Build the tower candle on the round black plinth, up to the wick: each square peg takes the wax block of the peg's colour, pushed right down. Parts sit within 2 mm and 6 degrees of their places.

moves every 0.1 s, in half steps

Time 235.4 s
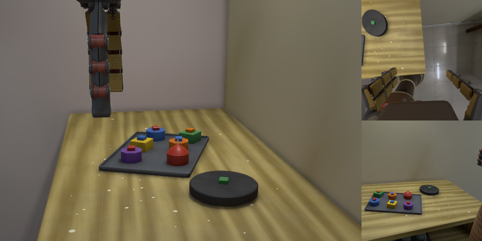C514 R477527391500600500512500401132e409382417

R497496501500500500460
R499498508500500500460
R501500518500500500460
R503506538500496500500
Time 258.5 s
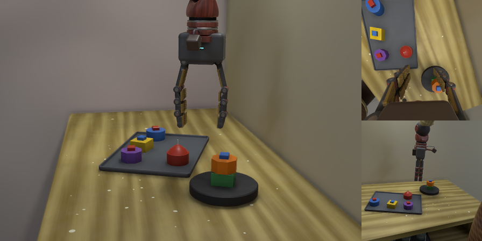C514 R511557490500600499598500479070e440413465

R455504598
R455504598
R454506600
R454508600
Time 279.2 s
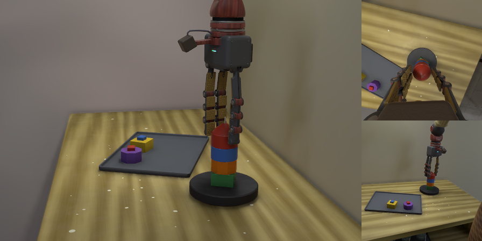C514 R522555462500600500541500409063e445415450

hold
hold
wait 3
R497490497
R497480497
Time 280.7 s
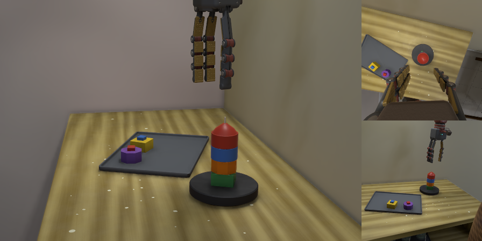C514 R516529461501600500541500409071e431397448

R474492495
hold
hold
R497498497
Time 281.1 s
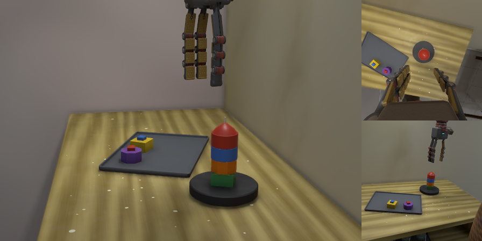C514 R513528461500600500541500409071e429395448

hold
hold
hold
hold
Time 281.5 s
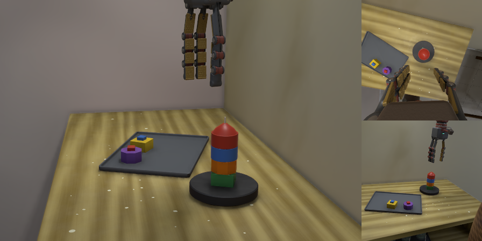C514 R512528461500600500541500409071e429395448

hold
hold
hold
hold
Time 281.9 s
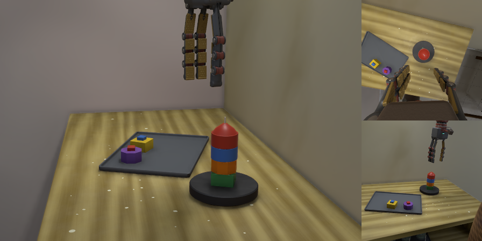C514 R512528461500600500541500409071e429395448

hold
hold
hold
hold
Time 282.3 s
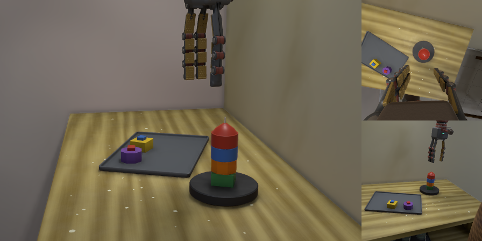C514 R512528461500600500541500409071e429395448

done
